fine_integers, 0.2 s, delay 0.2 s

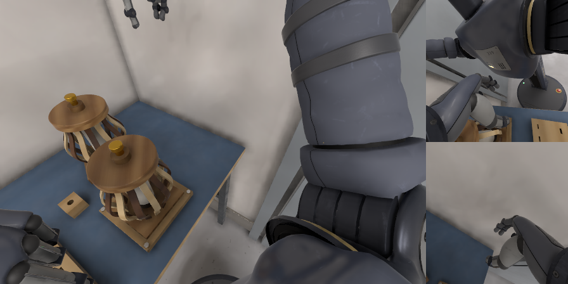R 596 -237 453, 0 0 -100, 33 -94 0, 58, tips 15 10 125, 24 83 126, 6 84 126, -10 40 66, -22 39 59. L 243 93 312, 0 0 -100, 65 76 0, 70, tips 15 -4 124, 24 -89 125, 7 -90 125, -10 -40 66, -21 -39 60. Base. Camera 113 -49 570, 53 -42 -73, -62 -79 0
59574,-23726,45295,30931,5284,-20,5847,1472,999,12460,2377,8335,12572,619,8356,12557,-987,4033,6589,-2167,3928,5923,24272,9294,31197,-10821,-29489,-71,7046,1525,-408,12430,2385,-8947,12540,653,-8961,12514,-964,-3982,6620,-2102,-3878,5955,0,0,0

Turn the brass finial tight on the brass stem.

done
